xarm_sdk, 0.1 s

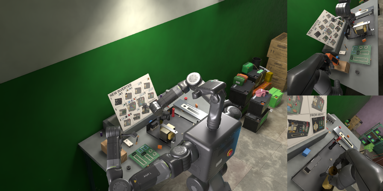R 480 -155 117, 0 0 -100, 21 -98 0, 18, tips 16 23 124, 16 69 126, 7 45 62, -10 43 56, -22 42 51. L 374 297 273, 0 0 -100, -70 71 0, 20, tips 17 -22 107, 17 -72 108, 6 -43 74, -10 -40 66, -21 -39 59. Base. Camera -497 940 1375, 59 -56 -57, -69 -72 -1
right.set_servo_cartesian([479.9, -155.5, 116.8, -179.8, 0.1, 12.3])
right.set_gripper_position(162)
right.move_thumb(16.0, 23.4, 124.4)
right.move_index(15.7, 68.7, 125.9)
right.move_middle(6.6, 44.8, 62.3)
right.move_ring(-10.1, 43.2, 56.2)
right.move_little(-22.1, 41.8, 51.2)
left.set_servo_cartesian([374.5, 297.1, 272.6, -180.0, 0.2, -135.2])
left.set_gripper_position(179)
left.move_thumb(16.7, -22.2, 106.7)
left.move_index(16.7, -71.6, 107.7)
left.move_middle(6.4, -43.3, 73.9)
left.move_ring(-9.8, -40.3, 66.0)
left.move_little(-21.3, -39.1, 59.5)
base.move(0.0, 0.0, 0.0)

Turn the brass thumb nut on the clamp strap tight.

right.set_servo_cartesian([479.8, -154.7, 117.0, -179.9, -0.3, 39.3])
right.set_gripper_position(158)
right.move_thumb(16.0, 24.0, 124.5)
right.move_index(15.7, 69.2, 125.9)
right.move_middle(6.6, 43.8, 68.3)
right.move_ring(-10.1, 42.2, 59.2)
right.move_little(-22.1, 40.8, 53.2)
left.set_servo_cartesian([374.4, 297.7, 272.4, -180.0, 0.2, -135.2])
left.set_gripper_position(185)
left.move_thumb(16.9, -21.9, 106.9)
left.move_index(16.4, -71.6, 107.6)
left.move_middle(6.4, -43.9, 73.7)
left.move_ring(-9.9, -40.1, 65.4)
left.move_little(-21.0, -39.0, 59.5)
